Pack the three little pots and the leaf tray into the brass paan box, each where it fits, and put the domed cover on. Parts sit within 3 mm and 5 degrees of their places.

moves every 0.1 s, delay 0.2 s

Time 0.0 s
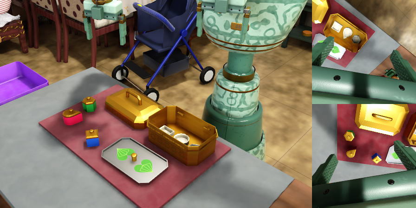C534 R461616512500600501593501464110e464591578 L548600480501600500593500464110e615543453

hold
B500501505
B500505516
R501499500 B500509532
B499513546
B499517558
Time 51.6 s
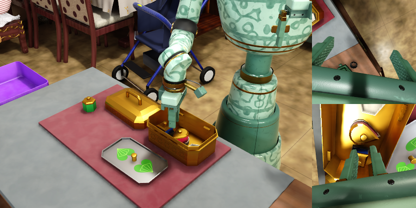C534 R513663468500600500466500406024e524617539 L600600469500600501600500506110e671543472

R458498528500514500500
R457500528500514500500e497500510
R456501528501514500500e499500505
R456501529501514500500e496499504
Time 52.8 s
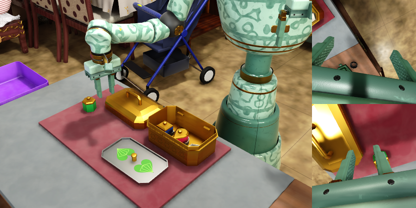C534 R456660504500600500417500445036e515614545 L600600469500600501600500506110e672543472

R477508515500507501500
R487507509500504501500e496498490
hold
hold
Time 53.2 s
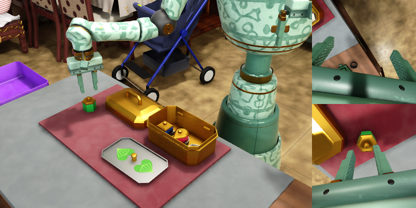C534 R441663513501600500409501459036e507611541 L600600469500600501600500506110e672543472

hold
R500500500
R500501500500496500500
R501502499500490500500
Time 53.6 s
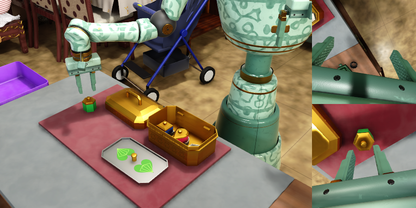C534 R439664514500600501408500461036e507611539 L600600469500600501600500506110e672543472

R501503499500486501500
R501503500500484501500
R501504500499484500500
R501504500499485500500
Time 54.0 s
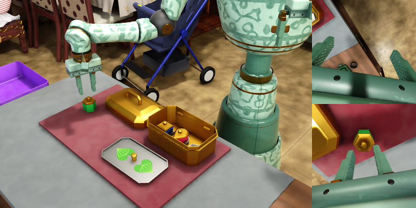C534 R440665513500600501414500449036e507611540 L600600469500600501600499506110e671543472

R501504500500486501500
R501505500500488501500
R501508500500492500500
R500514500
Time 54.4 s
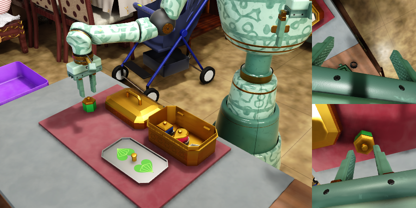C534 R440667513499600500428499430036e507611542 L600600469500600501600499506110e671543472

R500514500500500500488
R500508500
R500503500
hold
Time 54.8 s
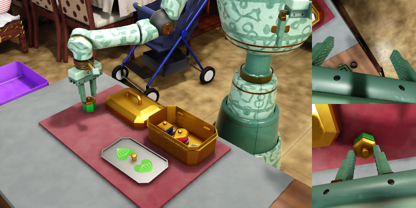C534 R440672513499600500434500425024e507611541 L600600469500600501600500506110e671543472

hold
R500502500500500500476
hold
hold
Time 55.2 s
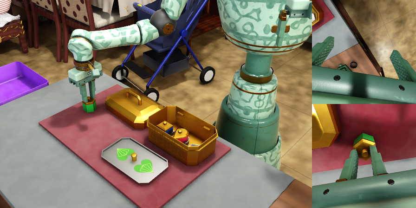C534 R440672513499600500433500425024e507611541 L600600469500600501600500506110e672543472

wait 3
R501494500
R502485499
R509472494499498500500
R519465488500497500500
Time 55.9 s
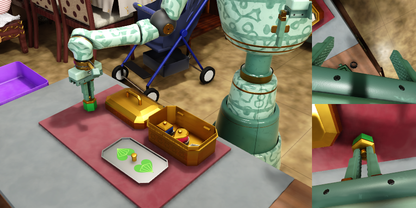C534 R440670513499600500433499425012e508611541 L600600469501600501600499506110e672543472

R529468481500495500500
R536476475500493499500
R540483472500493499500
R542488471500493499500
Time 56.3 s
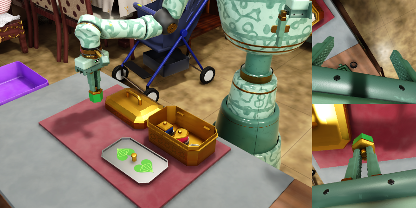C534 R450657507498600500438499421012e510612547 L600600469501600501600499506110e671543472

R543491471500493499500
R543493471499493499500
R543494471499493499500
R543494470500493499500
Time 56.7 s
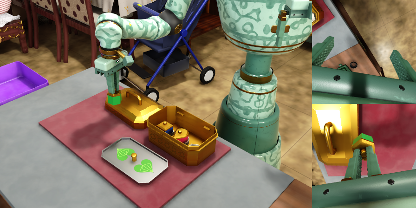C534 R468653494498600500447499415012e514614549 L600600469501600501600499506110e671543472

R544493470500493500500
R543493470500493500500
R543493471500493499500
R542493471499493499500
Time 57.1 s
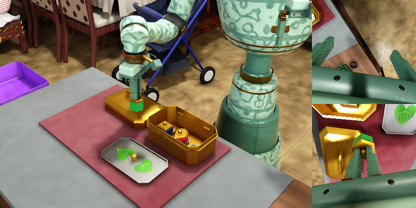C534 R488650481498600500457499410012e517615545 L600600469501600501600499506110e671543472

R542493471499492499500
R543494471500492499500
R543495470500493500500
R542496471499493500500
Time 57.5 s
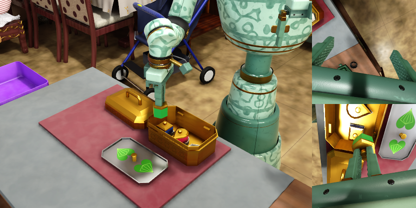C534 R507647469499600500468499405012e519615538 L600600469501600501600499506110e671543472

R541500472499493499500
R538504475500494499500e528500477
R527509482500496500500e528501485
R515512490499498500500
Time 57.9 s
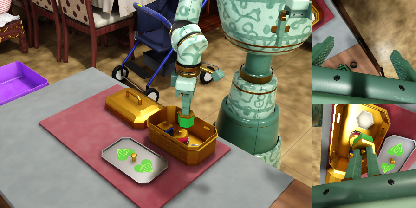C534 R525647456499600500478499403012e524615526 L600600469501600501600499506110e671543472

R506508497
hold
hold
hold
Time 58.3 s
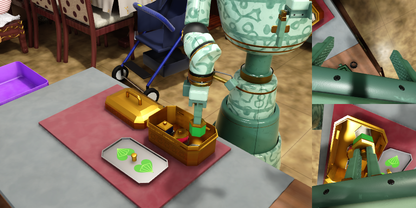C534 R531651452499600499480499402012e534615522 L600600469500600501600499506110e671543472

R499510501
R498520501
R499522501
R500523501
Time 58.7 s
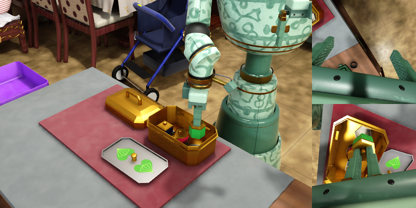C534 R531654452499600499481499402012e535616523 L600600469500600501600500506110e671543472

R499523501
R499522501
R500518500
R501513500500499500500
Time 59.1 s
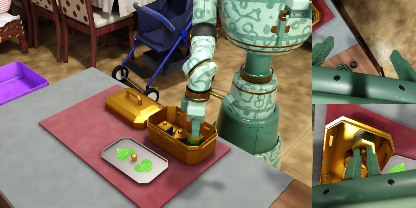C534 R530665452499600499481499402012e541616524 L600600469500600501600500506110e671543472

R500510500
R500509500
hold
hold
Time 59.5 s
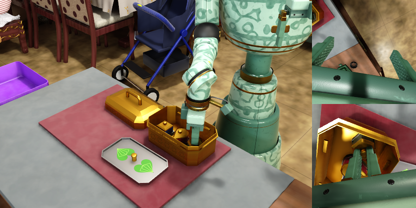C534 R530671452499600499481499402012e544616524 L600600469500600501600500506110e671543472

R500501501500500500512
hold
R500501501
hold
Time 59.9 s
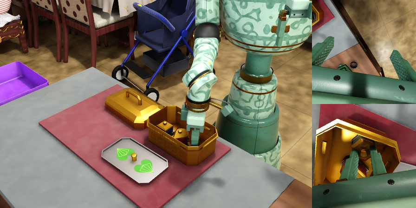C534 R530672452499600499481499402024e544616524 L600600469500600501600500506110e671543472

R500499501
R499489501
R494477499
R480471497
